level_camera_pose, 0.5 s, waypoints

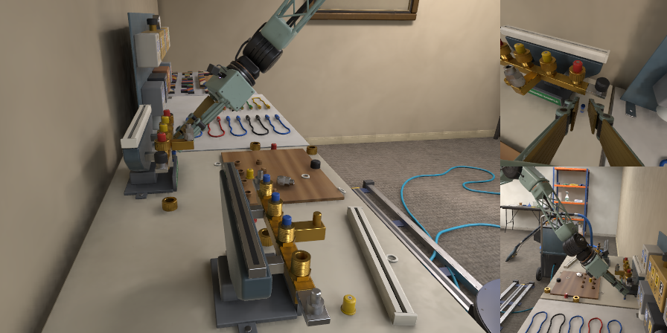R -193 320 934, -68 67 -31, -41 0 91, 24. Base. Camera 379, 0 39 92, 100 -1 0
R452580483432567469459500591024 B500500500

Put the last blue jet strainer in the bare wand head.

R449583482432567469459500591024
